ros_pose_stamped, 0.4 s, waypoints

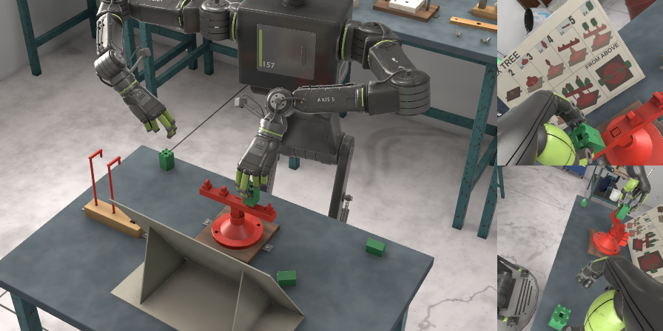R 283 -299 141, -23 12 -97, 40 92 2, 62, tips 15 8 124, 24 85 125, 7 85 125, -10 40 66, -22 39 59. L 491 36 176, 0 -3 -100, -98 22 -1, 25, tips 15 -25 124, 23 -65 126, 6 -65 125, -10 -43 56, -22 -42 51. Base. Camera 1808 512 1327, -74 -27 -61, -34 94 -1
right_pose: {position: {x: 0.2826, y: -0.2991, z: 0.1414}, orientation: {x: -0.203, y: -0.970, z: -0.036, w: 0.127}}
right_gripper: {position: 0.0624}
right_thumb: {thumb_x: 0.0146, thumb_y: 0.0077, thumb_z: 0.1243}
right_index: {index_x: 0.0235, index_y: 0.0850, index_z: 0.1254}
right_middle: {middle_x: 0.0065, middle_y: 0.0853, middle_z: 0.1255}
right_ring: {ring_x: -0.0099, ring_y: 0.0404, ring_z: 0.0661}
right_little: {little_x: -0.0217, little_y: 0.0395, little_z: 0.0590}
left_pose: {position: {x: 0.4907, y: 0.0357, z: 0.1756}, orientation: {x: 0.624, y: -0.782, z: 0.011, w: 0.007}}
left_gripper: {position: 0.0247}
left_thumb: {thumb_x: 0.0149, thumb_y: -0.0253, thumb_z: 0.1243}
left_index: {index_x: 0.0231, index_y: -0.0651, index_z: 0.1255}
left_middle: {middle_x: 0.0060, middle_y: -0.0649, middle_z: 0.1253}
left_ring: {ring_x: -0.0104, ring_y: -0.0432, ring_z: 0.0556}
left_little: {little_x: -0.0222, little_y: -0.0416, little_z: 0.0507}
base: {forward: 0.0000, left: 0.0000, turn_left: 0.000}

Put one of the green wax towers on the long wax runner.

right_pose: {position: {x: 0.2831, y: -0.2995, z: 0.1307}, orientation: {x: -0.204, y: -0.970, z: -0.030, w: 0.128}}
right_gripper: {position: 0.0626}
right_thumb: {thumb_x: 0.0147, thumb_y: 0.0071, thumb_z: 0.1242}
right_index: {index_x: 0.0235, index_y: 0.0849, index_z: 0.1252}
right_middle: {middle_x: 0.0065, middle_y: 0.0860, middle_z: 0.1252}
right_ring: {ring_x: -0.0098, ring_y: 0.0403, ring_z: 0.0658}
right_little: {little_x: -0.0216, little_y: 0.0394, little_z: 0.0591}
left_pose: {position: {x: 0.4906, y: 0.0359, z: 0.1761}, orientation: {x: 0.624, y: -0.782, z: 0.011, w: 0.007}}
left_gripper: {position: 0.0101}
left_thumb: {thumb_x: 0.0162, thumb_y: -0.0358, thumb_z: 0.1219}
left_index: {index_x: 0.0231, index_y: -0.0596, index_z: 0.1240}
left_middle: {middle_x: 0.0057, middle_y: -0.0602, middle_z: 0.1235}
left_ring: {ring_x: -0.0106, ring_y: -0.0435, ring_z: 0.0555}
left_little: {little_x: -0.0218, little_y: -0.0415, little_z: 0.0506}
base: {forward: 0.0000, left: -0.0001, turn_left: 0.000}
